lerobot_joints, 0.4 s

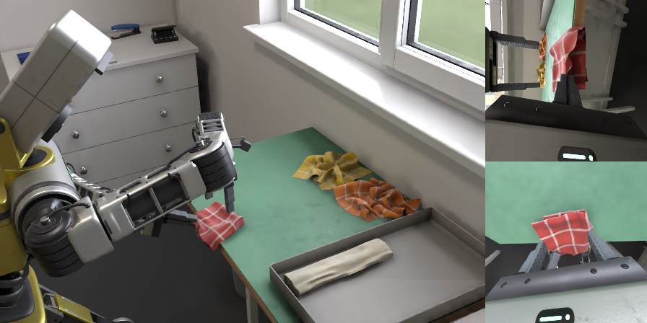R joints 103 1 -107 76 -75 80 58, 453 41 67, 1 -5 -100, 22 -97 5, 79. L joints 12 43 -62 136 -31 -56 155, 384 67 14, 88 -37 -31, -28 12 -95, 3. Torso joints 298. Base. Camera 20 -1078 875, 35 79 -50, 90 -44 -5
{"right_j1.pos": 102.7, "right_j2.pos": 1.5, "right_j3.pos": -106.6, "right_j4.pos": 76.2, "right_j5.pos": -74.6, "right_j6.pos": 80.0, "right_j7.pos": 58.5, "right_grip.pos": 72, "left_j1.pos": 11.5, "left_j2.pos": 43.2, "left_j3.pos": -62.1, "left_j4.pos": 135.7, "left_j5.pos": -31.1, "left_j6.pos": -56.1, "left_j7.pos": 154.8, "left_grip.pos": 2, "t1.pos": 298.2, "forward.pos": 0.0, "left.pos": 0.0, "turn_left.pos": 0.0}

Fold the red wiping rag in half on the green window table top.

{"right_j1.pos": 101.3, "right_j2.pos": 2.6, "right_j3.pos": -109.2, "right_j4.pos": 79.6, "right_j5.pos": -75.4, "right_j6.pos": 75.2, "right_j7.pos": 62.1, "right_grip.pos": 67, "left_j1.pos": 11.6, "left_j2.pos": 43.2, "left_j3.pos": -62.1, "left_j4.pos": 135.9, "left_j5.pos": -31.0, "left_j6.pos": -56.3, "left_j7.pos": 154.7, "left_grip.pos": 3, "t1.pos": 297.3, "forward.pos": 0.2, "left.pos": 0.0, "turn_left.pos": 0.0}
